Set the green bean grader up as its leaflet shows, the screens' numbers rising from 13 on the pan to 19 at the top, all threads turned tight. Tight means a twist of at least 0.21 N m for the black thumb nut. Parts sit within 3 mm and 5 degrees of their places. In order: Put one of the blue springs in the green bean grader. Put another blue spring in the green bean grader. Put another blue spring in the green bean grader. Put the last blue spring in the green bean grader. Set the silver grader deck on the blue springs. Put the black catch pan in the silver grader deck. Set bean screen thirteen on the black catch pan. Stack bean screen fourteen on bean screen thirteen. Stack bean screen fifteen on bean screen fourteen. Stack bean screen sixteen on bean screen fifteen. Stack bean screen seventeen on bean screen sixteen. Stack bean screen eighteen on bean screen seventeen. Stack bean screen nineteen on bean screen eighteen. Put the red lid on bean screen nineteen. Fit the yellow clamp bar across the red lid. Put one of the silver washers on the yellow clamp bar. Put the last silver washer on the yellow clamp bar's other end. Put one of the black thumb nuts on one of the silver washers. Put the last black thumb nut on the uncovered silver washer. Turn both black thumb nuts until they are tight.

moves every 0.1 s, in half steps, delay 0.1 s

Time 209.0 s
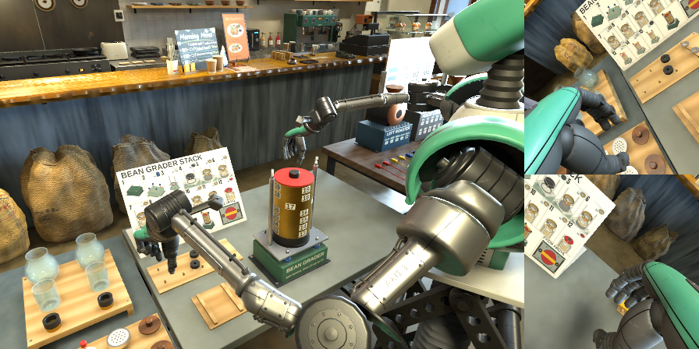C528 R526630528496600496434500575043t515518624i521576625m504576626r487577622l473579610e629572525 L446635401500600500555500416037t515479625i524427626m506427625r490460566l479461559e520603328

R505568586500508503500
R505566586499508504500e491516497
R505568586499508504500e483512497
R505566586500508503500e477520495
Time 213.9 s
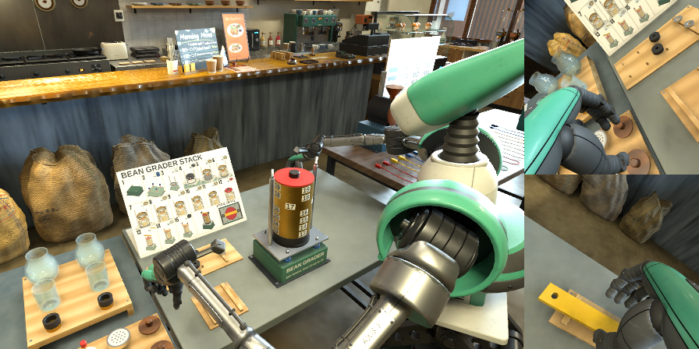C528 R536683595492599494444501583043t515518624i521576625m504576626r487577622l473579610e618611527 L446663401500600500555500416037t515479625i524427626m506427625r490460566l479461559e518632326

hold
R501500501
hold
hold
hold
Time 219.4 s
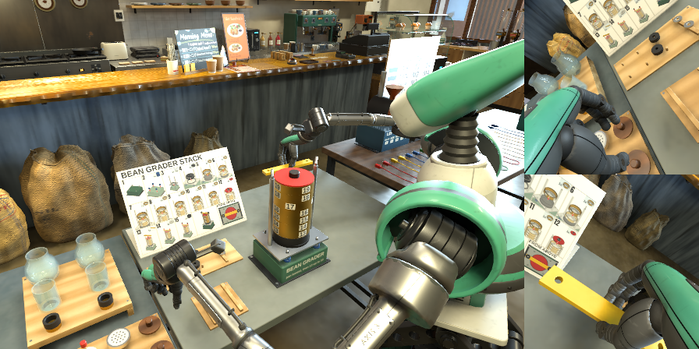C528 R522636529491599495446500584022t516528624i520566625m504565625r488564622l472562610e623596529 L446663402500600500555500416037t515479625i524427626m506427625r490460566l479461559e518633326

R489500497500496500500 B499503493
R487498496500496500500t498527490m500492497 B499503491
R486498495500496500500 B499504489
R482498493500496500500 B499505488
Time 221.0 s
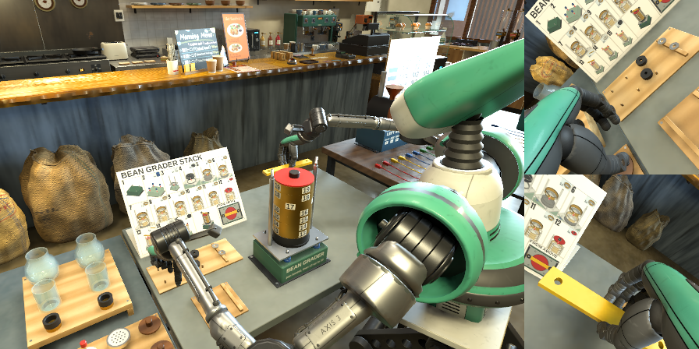C528 R522636529491599495445500584022t515528624i520565625m504565625r488565622l472562610e625596516 L444663421500600499539499408037t515479625i524427626m506427625r490460566l479461559e502632333

R465498490500490500500 B498510475
R462498488500490500500 B497510475
R462498488501490501500 B498510475
R463498489501490501500 B498510475
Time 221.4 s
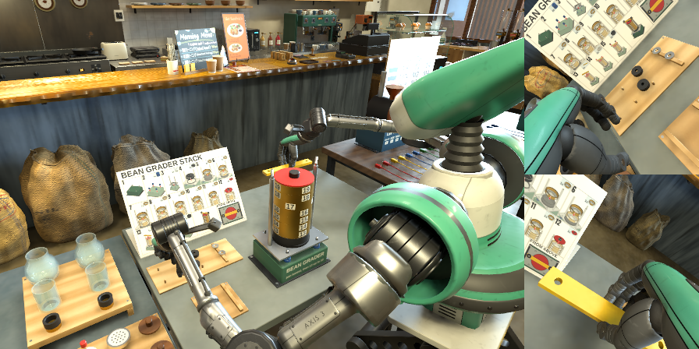C528 R522637528492600495446500584022t514528624i520565625m504565625r488565622l472562610e625596510 L444663429500600499532499405037t515479625i524427626m506427625r490460566l479461559e496632337

R463498489500490500500 B498510474
R462500488500490500500e467494496 B497510474
R463498486500490503500 B498510474
R463496486501490501500t501527490i500485495 B498510474
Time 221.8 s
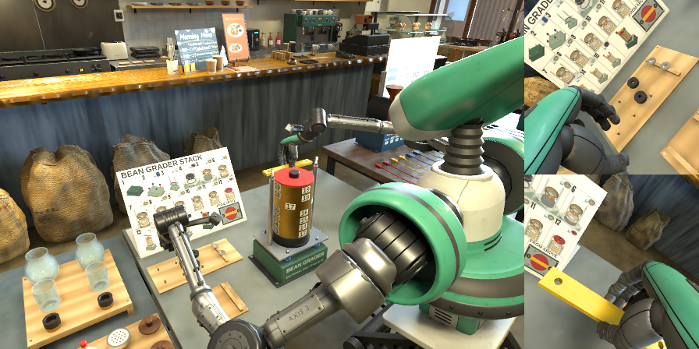C528 R522637529492600495446500584022t514528624i520565625m504565625r488565622l472562610e625596503 L445663437500600499525499403037t515479625i524427626m506427625r490460566l479461559e490632342

R463498489500490500500 B498511474
R462498488500490500500 B497510475
R462498488500490500500 B497510475
R465498488500490500500 B498510476
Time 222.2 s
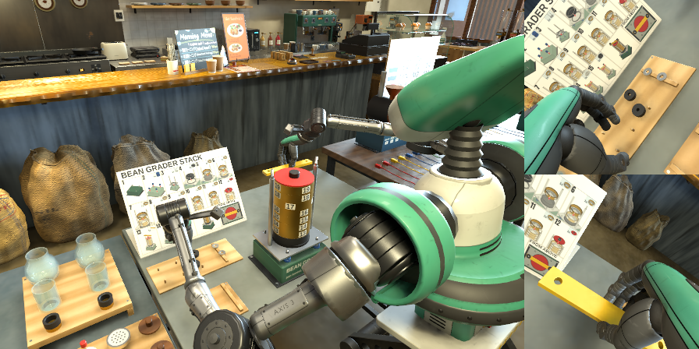C528 R522636529492600495446500584022t515528624i521565625m504565625r488565622l472562610e624596497 L447663445500600499517499402037t515479625i524427626m506427625r490460566l479461559e484632346

R466498489500492500500 B498510476
R466498489501492501500 B498509477
R467498490501490501500 B498509478
R470498490500492500500 B498508479
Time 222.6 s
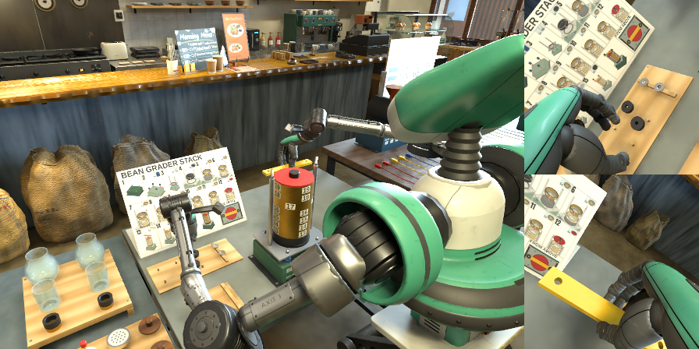C528 R522636528491600495446499584022t515528624i521565625m504565625r488565622l472562610e623597491 L449663452500600499511499401037t515479625i524427626m506427625r490460566l479461559e479632351

R470500490500492500500 B498508479
R473498490501492501500e477494497 B498508480
R473498490500492503500 B498508481
R473498490500494500500 B498507483
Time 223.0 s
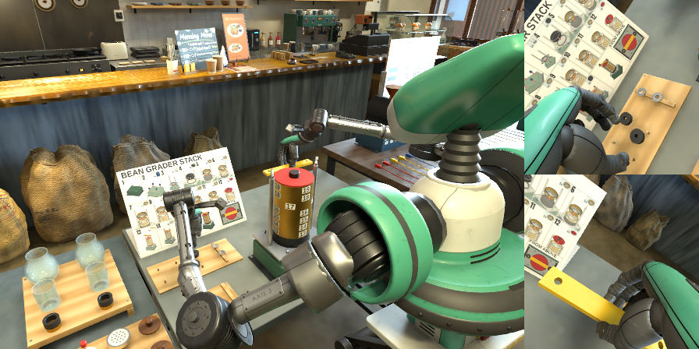C528 R522637529491600495446499584022t515528624i521565625m504565625r488565622l472562610e622596486 L451663458500600499505499400037t515479625i524427626m506427625r490460566l479461559e475633356

R476496493500494500500 B499506484
R479496493500494500500 B499506485
R480498495500494500500 B499506486
R483500495500494500500 B499505487
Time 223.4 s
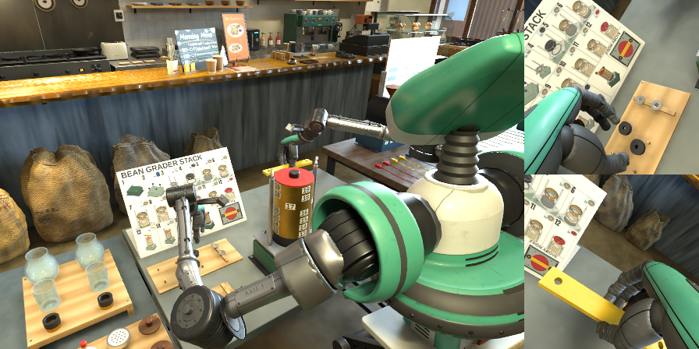C528 R522636529491599495446500584022t515528624i521565625m504565625r488565622l472562610e620596482 L453663463500600499500499400037t515479625i524427626m506427625r490460566l479461559e472633360

R483498495 B499504489
R487498496501498501500 B499504490
R489498494501496501500 B499503492
R490498496 B499502493
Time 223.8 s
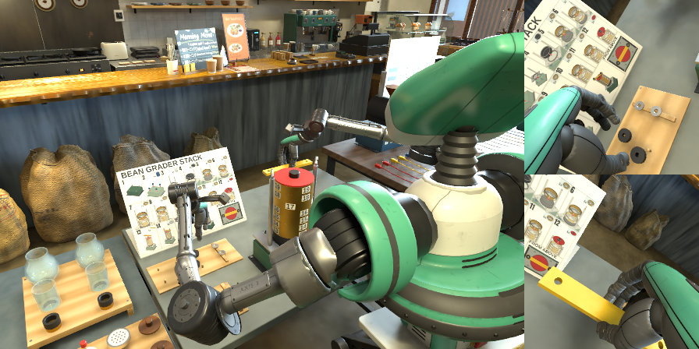C528 R522636529491599495446499584022t515528624i521565625m504565625r488565622l472562610e619596479 L454663466500600499497499400037t515479625i524427626m506427625r490460566l479461559e470633362

R493498499 B499502495
R497498500 B500502496
R497498497500498500500
hold
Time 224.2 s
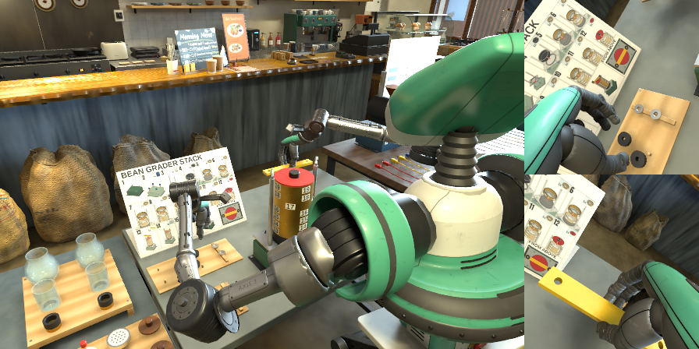C528 R522636529491599495446499584022t515528624i521565625m504565625r488565622l472562610e619597478 L455663467500600500496500400037t515479625i524427626m506427625r490460566l479461559e469633364

hold
hold
hold
hold
R498486487
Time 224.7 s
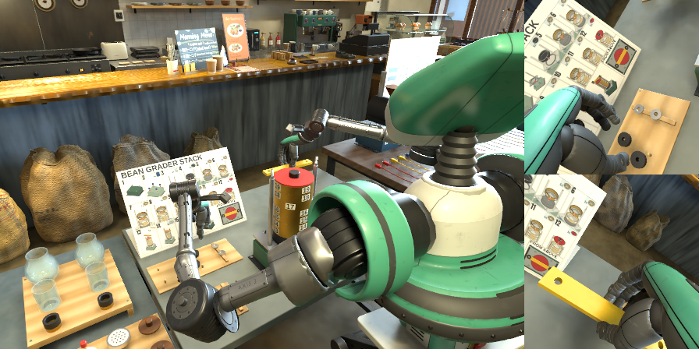C528 R522636528491599495446499584022t515528624i521565625m504565625r488565622l472562610e619597478 L455663467500600500496500400037t515479625i524427626m506427625r490460566l479461559e469633364

R498470473
R497450452
R496438438
R495430428
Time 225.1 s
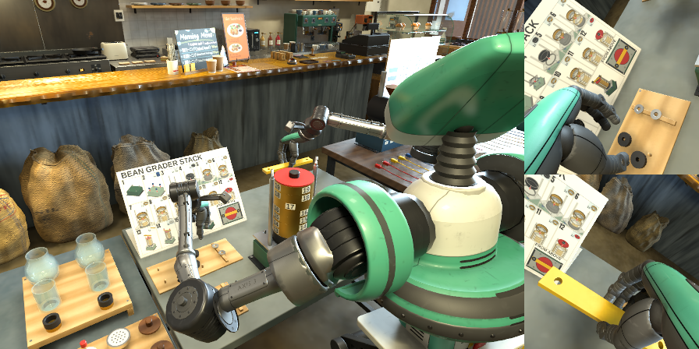C528 R521631523491599495446499584022t515528624i521565625m504565625r488565622l472562610e620595478 L455663467500600499496499400037t515479625i524427626m506427625r490460566l479461559e469633364

R493428424
R493430418499498499500e499462499
R493432415e497462497
R493434415499500499500e491464494
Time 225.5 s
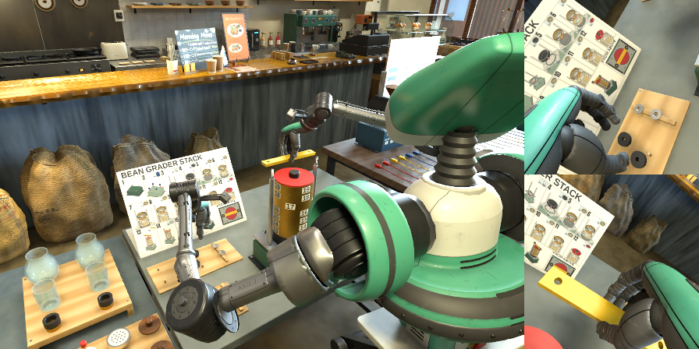C528 R520617508491599495445499584022t515528624i521565625m504565625r488565622l472562610e622588478 L455663467500600499496499400037t515479625i524427626m506427625r490460566l479461559e469633364

R495436414e487466493
R496446415497502500500e487470493
R498462422e489478494
R501482442e493484496
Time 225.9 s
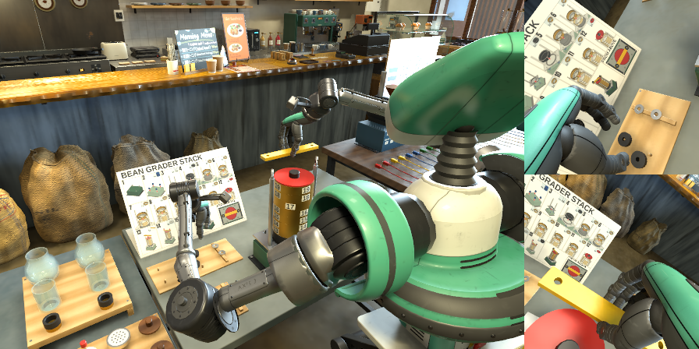C528 R519605490491599495446499584022t515528624i521565625m504565625r488565622l472562610e620582477 L455663467500600500496500400037t515479625i524427626m506427625r490460566l479461559e469633364

R504496462
R504502479
R504502490
hold
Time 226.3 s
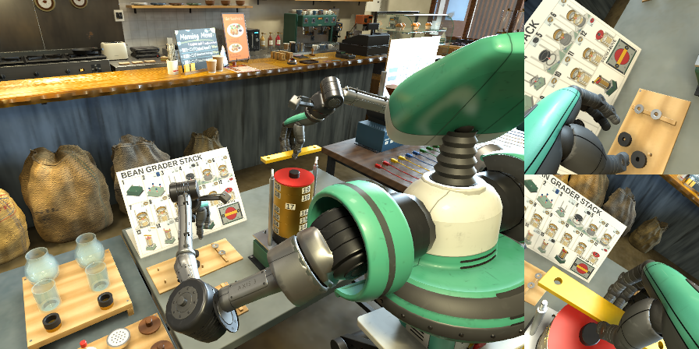C528 R520603481491599495446500584022t515528624i521565625m504565625r488565622l472562610e619580477 L455663467500600500496500400037t515479625i524427626m506427625r490460566l479461559e469633364

hold
hold
R504504490500496497500
R510512482500492497500
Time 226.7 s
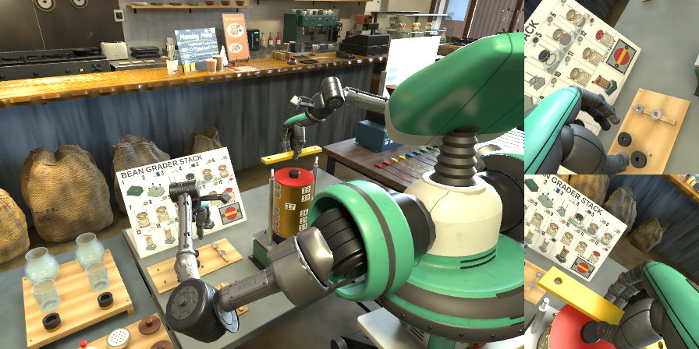C528 R520604481491599494446500584022t515528624i521565625m504565625r488565622l472562610e619580477 L455663467500600500496500400037t515479625i524427626m506427625r490460566l479461559e469633364

R511516483t502527490m501492498r500495498
R508514491500496500500
R504512496
R500510497
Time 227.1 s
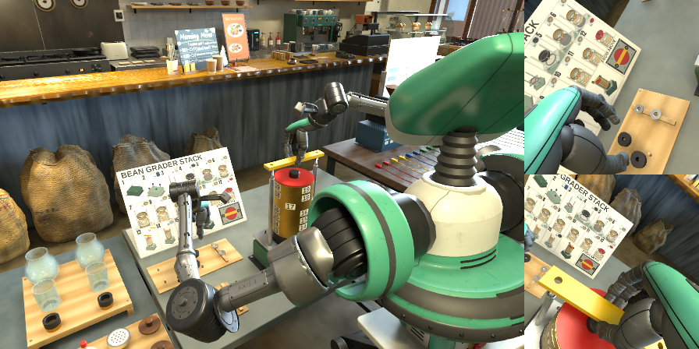C528 R522607478492600494443501582022t516528624i521566625m504565626r487564621l472562610e621581477 L455663467500600500496500400037t515479625i524427626m506427625r490460566l479461559e469633364

R499506499
R500504500
hold
hold
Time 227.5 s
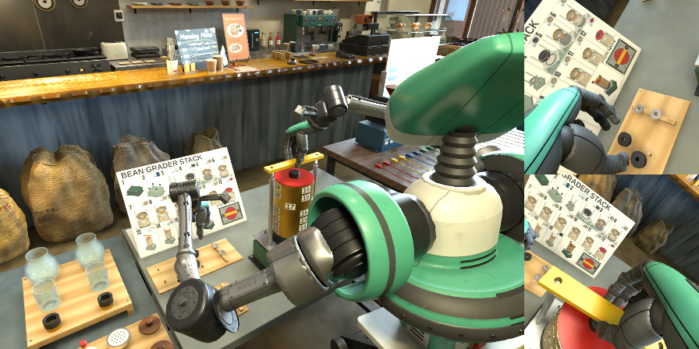C528 R522608478492600494442501582022t516528624i521565625m504565626r487564621l472562610e621582477 L455663467500600500496500400037t515479625i524427626m506427625r490460566l479461559e469633364

hold
R501508499
R501520499
R500524500
R500520500
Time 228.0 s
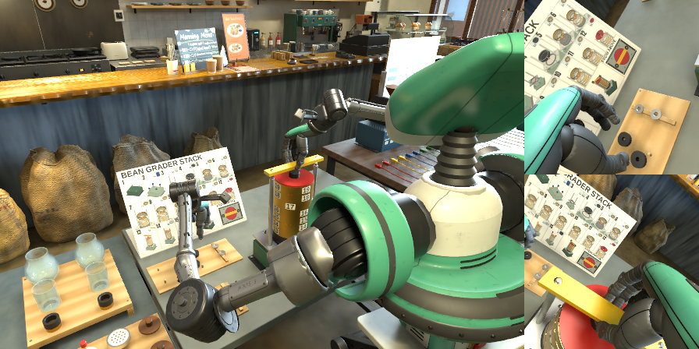C528 R522611478492600494442501582022t516528624i521565625m504565626r487564621l472562610e622583478 L455663467500600500496500400037t515479625i524427626m506427625r490460566l479461559e469633364

R501512499
R501506499
hold
hold
Rt500527490r500496499
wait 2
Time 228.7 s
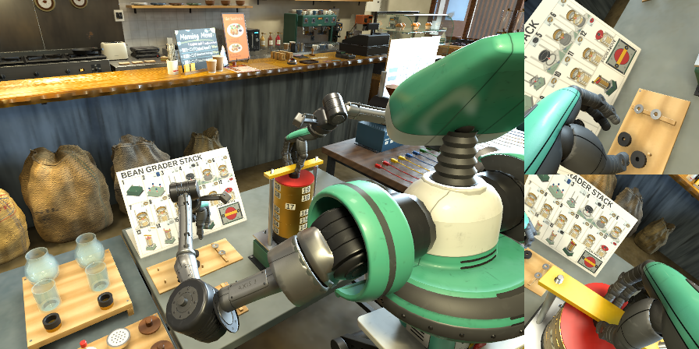C528 R522613478492600494442500582022t516528624i521566625m504565626r487565621l472562610e622585478 L455663467500600500496500400037t515479625i524427626m506427625r490460566l479461559e469633364

R500502500
R500500500t500520494i500488497m500494498r501497499
Rt500507498i500496499m500498499r500499500
Rt500499500i500501500m500501500r500501500l500501500
Rt500499500i500501500m500501500r500501500l500502500
R501500499t500499500i500502500m500502500r500502500l500503500
Rt500498500i500502500m500502500r500503500l500503500
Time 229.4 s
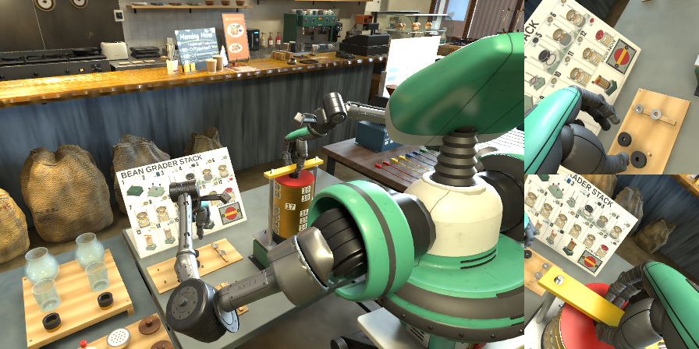C528 R521613478492600494443501582026t516526624i521567626m504567626r487566622l472563610e622585478 L455663467500600500496500400037t515479625i524427626m506427625r490460566l479461559e469633364

Rt500495500i500506500m500506500r500506500l500507500
Rt500493500i500508500m500508500r500508500l500513500
Ri500505500m500506499l500510500
Rt499497500i500501500m500502499l500506499
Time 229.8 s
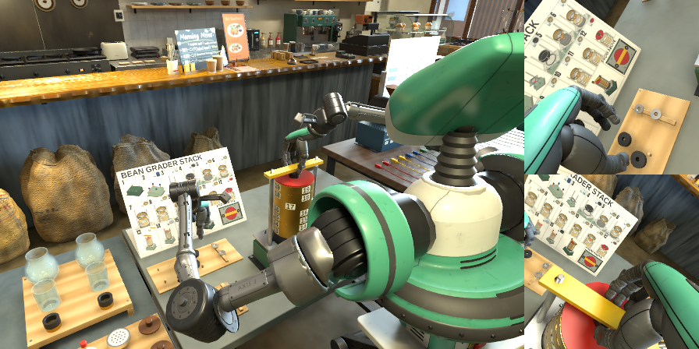C528 R522613478492600494443501582039t516521624i521574626m504574626r487573622l472574610e622585478 L455663467500600500496500400037t515479625i524427626m506427625r490460566l479461559e469633364

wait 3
Rt500501500
hold
hold
Rt500506500i500494500m500495500r501494500l500493500
Rt500512500i500488500m500489500r501488500l500488500
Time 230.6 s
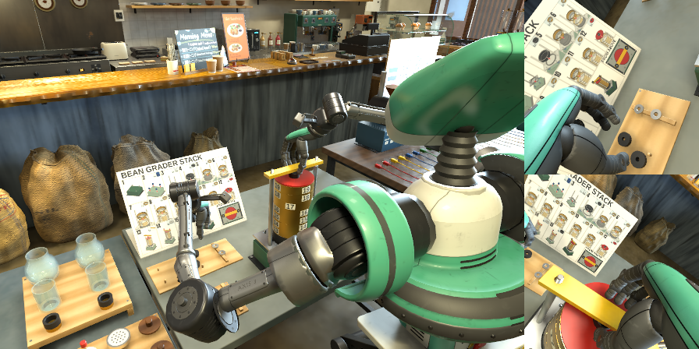C528 R522613478492600494443501582039t515520624i521574626m504574625r487575622l472576609e622585478 L455663467500600500496500400037t515479625i524427626m506427625r490460566l479461559e469633364

Rt500512500i500487500m500488500r500488500l500487500
Rt500511500i500494500m500489500l501495500
Rt501509497i499495498m500500499r500498499l501498500
Rt502521493i499490496m500499498r501497499
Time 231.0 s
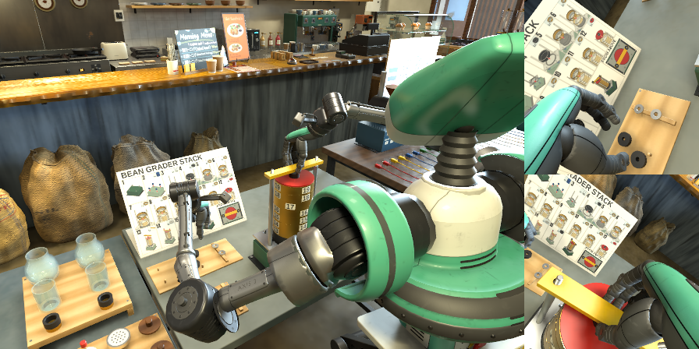C528 R522613478492600494443501582024t515526626i521565626m504565626r487564622l472564609e622585478 L455663467500600500496500400037t515479625i524427626m506427625r490460566l479461559e469633364

Rt503529488i499486494m500496496r501495498
Rt503527490r500496499
Rt503528489i499482494m500492497l500497500
R501498501500498500500
Rr501495498
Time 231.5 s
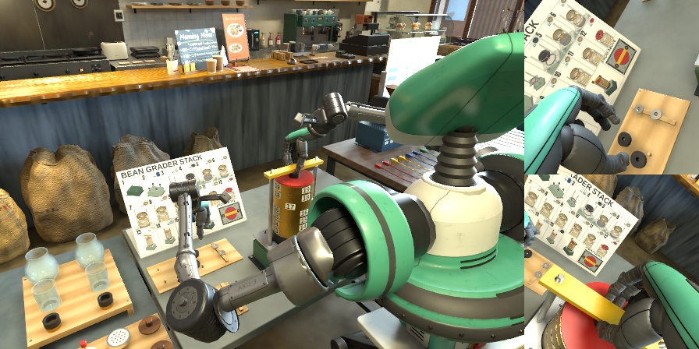C528 R522613478492600494442501582022t515529624i521566625m504566625r487565622l473563609e622585478 L455663467500600500496500400037t515479625i524427626m506427625r490460566l479461559e469633364

R501500501
R501502501
R501506501
Rt502528490m501493498r500497499
R500506500
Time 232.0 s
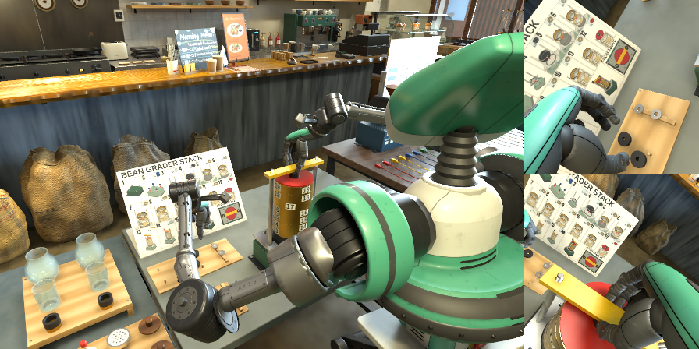C528 R522613478492600494441500581022t515529624i520566625m504566625r488564621l473561609e622585478 L455663467500600500496500400037t515479625i524427626m506427625r490460566l479461559e469633364

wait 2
R501502501
R501498501500500500500
R501496501500498500500
hold
R500498500500498500500
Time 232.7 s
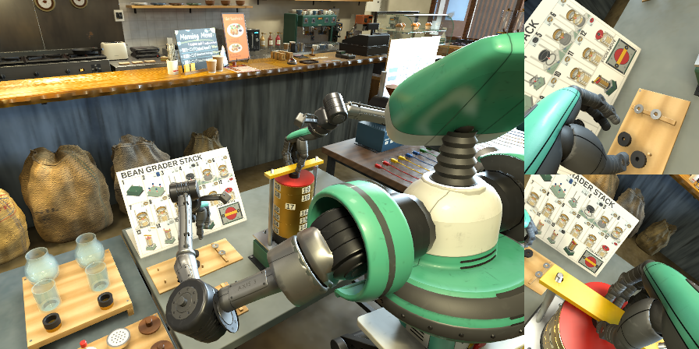C528 R522613478492600494441500581022t515529624i520566625m504566625r487565621l473561609e623585478 L455663467500600499496499400037t515479625i524427626m506427625r490460566l479461559e469633364

hold
R499502499
R500504500
R500504500
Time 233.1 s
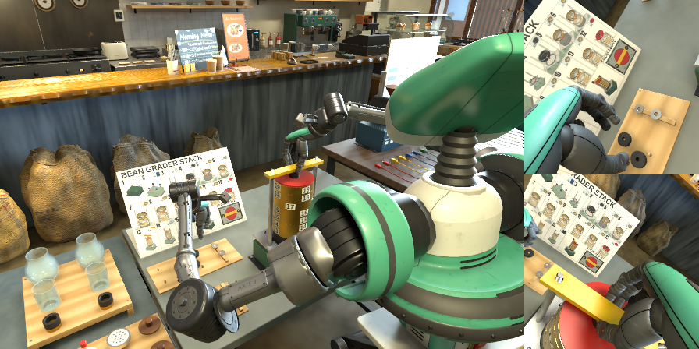C528 R522613478493600494440501580022t515529624i520566625m504566625r487565622l473561609e623585478 L455663467500600500496500400037t515479625i524427626m506427625r490460566l479461559e469633364

R500504500t501528490i500482495
hold
hold
hold
R500498500
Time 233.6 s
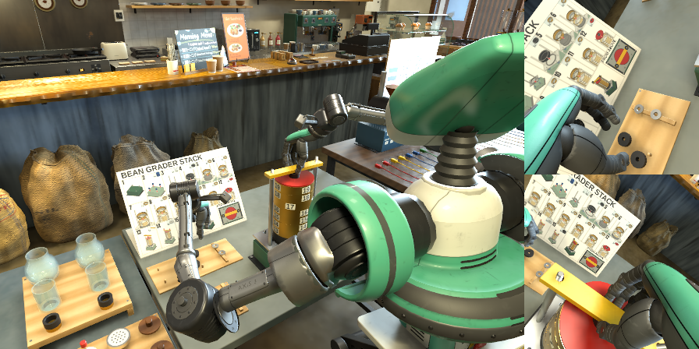C528 R522614478492600494440501580022t515529624i521566626m504566625r487565622l473561609e623586478 L455663467500600500496500400037t515479625i524427626m506427625r490460566l479461559e469633364

hold
R501498499
R500498497
hold
R499498499501500499500
R500500500503500497500
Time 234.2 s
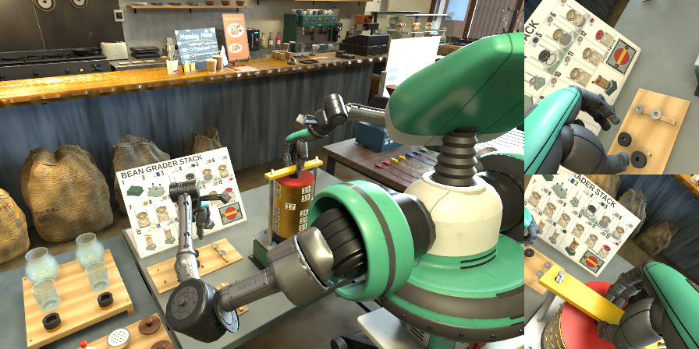C528 R522614478493600494440501580022t515528624i521566626m504566625r487565622l473561609e622586478 L455663467500600500496499400037t515479625i524427626m506427625r490460566l479461559e469633364

R501500499503500497500
R501500499503500497500
R500502500501500496500
R500502500
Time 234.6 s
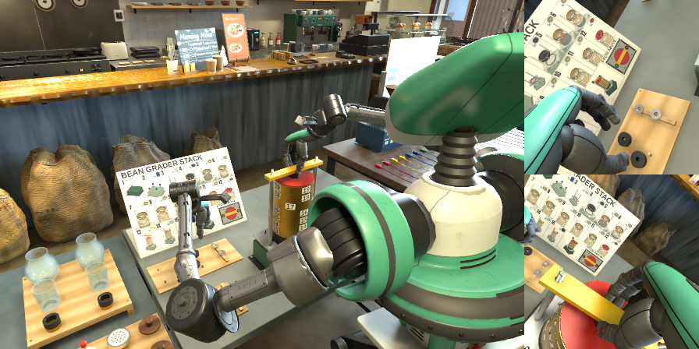C528 R522614478494600496440500580022t515528624i521566626m504566625r487565622l473561609e622585478 L455663467500600500496500400037t515479625i524427626m506427625r490460566l479461559e469633364

hold
hold
Rt500514496i500491498m500496499r500498500
Rt501500500i500499500m500499500r500499500
Rt500499500i500501500m500501500r500501500l500501500
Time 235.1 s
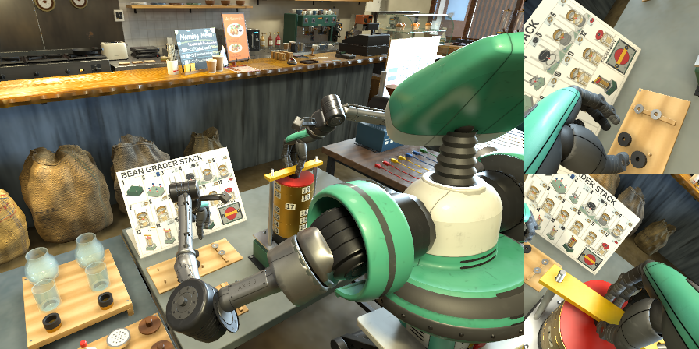C528 R522615478496600496440501580023t515528624i521566626m504566625r487565622l473561609e621585478 L455663467500600500496500400037t515479625i524427626m506427625r490460566l479461559e469633364

Rt500499500i500502500m500502500r500502500l500502500
Rt500499500i500502500m500503500r500503500l500503500
Rt500498500i500503500m500503500r500503500l500504500
Rt500492499i500507499m500508499r500508500l500511500
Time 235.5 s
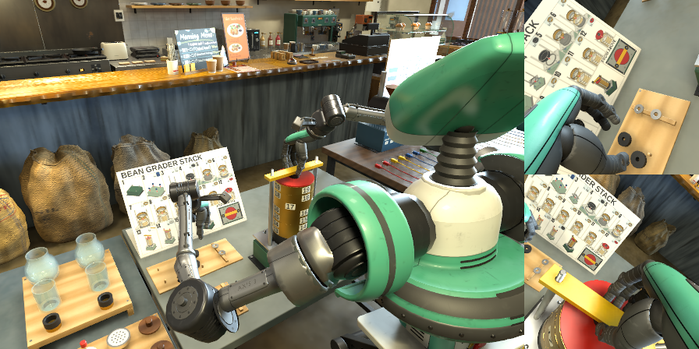C528 R522614478496600496440501580028t515526625i521568626m504568626r487567622l473563609e621585478 L455663467500600500496500400037t515479625i524427626m506427625r490460566l479461559e469633364

Rt500493500m500506500l500512500
Rt500496500i500504499l500510500
Ri500501500
R501488499 L503504503500504500500
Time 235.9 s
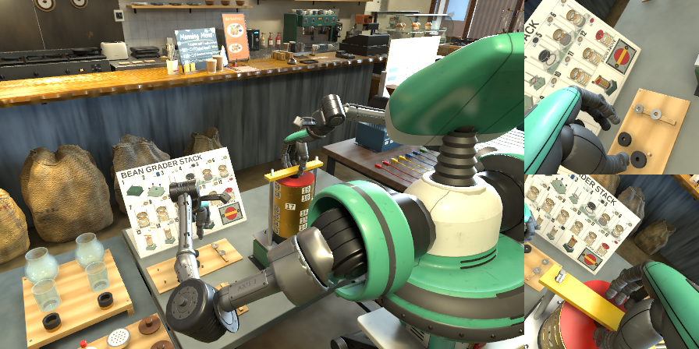C528 R522614478496600496440501580041t515519624i521575625m504575625r487574622l473575609e621585478 L455663467500600500496500400037t515479625i524427626m506427625r490460566l479461559e469633364

R500470500i500499500m500499500 L509512508500510500500
R504460501e503476497 L516524515500516500500
R511462506500498500500 L521534521500524500500
R534468517501496499500 L526544525500532500500
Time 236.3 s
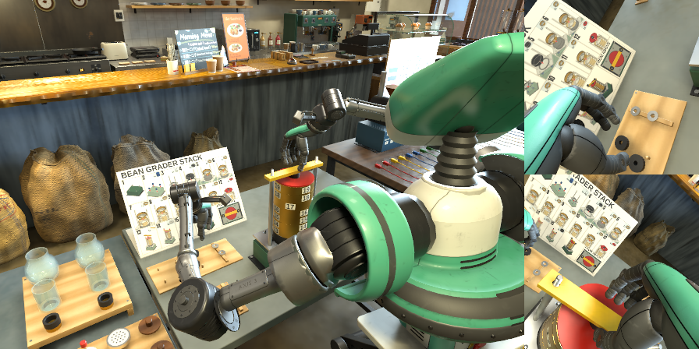C528 R522610478496600496440501580040t515519624i521574625m504574625r487575622l473577609e621582477 L456666469500600499489499401037t515479625i524427626m506427625r490460566l479461559e470634366

R560470530501494499500 L529548531500534500500
R581476546501494499500 L530548532500536500500
R591486556501492499500 L531548531500536500500
R587504560501490499500e589516498 L529548528503534500500
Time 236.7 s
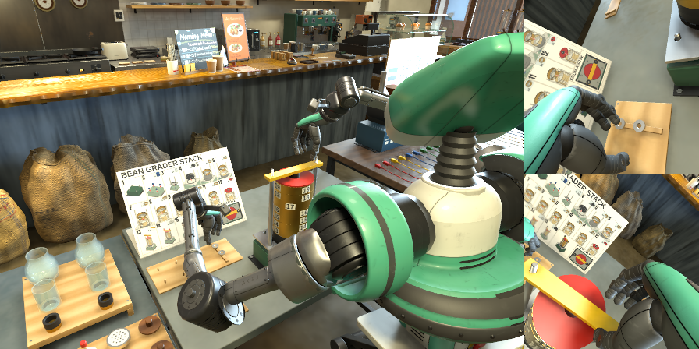C528 R533604484497600497438500578040t515519624i521574625m504574625r487575622l473577609e631582478 L462675475500600499466499406037t515479625i524427626m506427625r490460566l479461559e473637374

R574526561503492497500 L526544528503532500500
R561552560503494497500 L520536522500526500500
R554574556503494497500 L516526515500520500500
R553588552501494499500 L509514508500512500500
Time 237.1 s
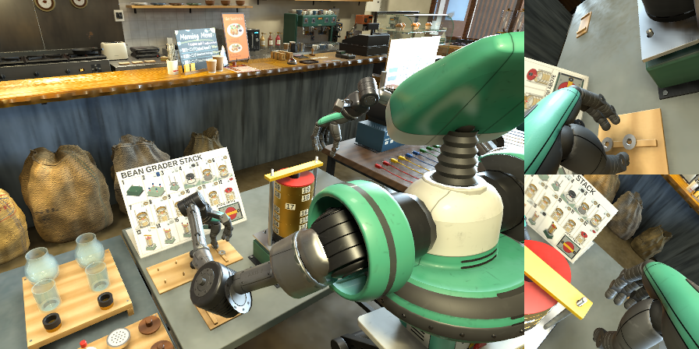C528 R549608496498600498433500574040t515519624i521574625m504574625r487575622l473577609e648587477 L467685481500600500445500416037t515479625i524427626m506427625r490460566l479461559e476638383

R551594548501494499500 L504506504
R551596542501494499500
R551596539501494499500e551530480 L500500500
R550594538501494499500
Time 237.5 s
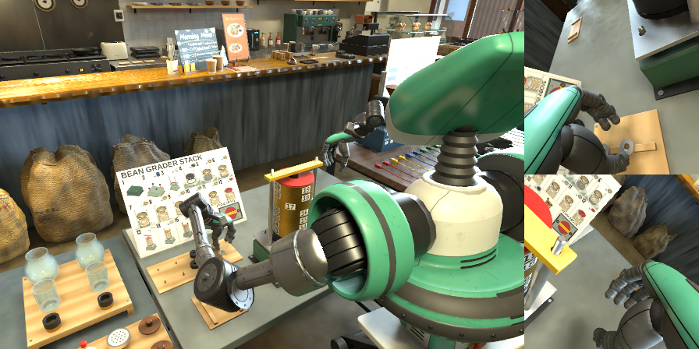C528 R560628507499600499430500571040t515519625i521574625m504574625r487575622l473577609e660596474 L468687482500600500441500420037t515479625i524427626m506427625r490460566l479461559e477638386

R550590538501496499500
R543576531501496499500
R533554521
R520530511
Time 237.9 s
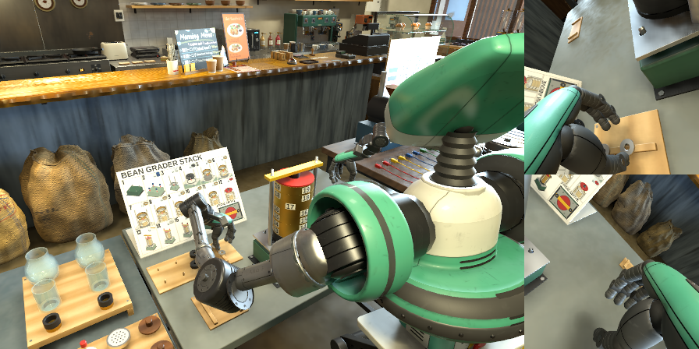C528 R570646514501600500427501568040t515519625i521574625m504574625r487575622l473577609e668602470 L468687482500600500441500419037t515479625i524427626m506427625r490460566l479461559e477639386

R509514506
R503506503
hold
hold
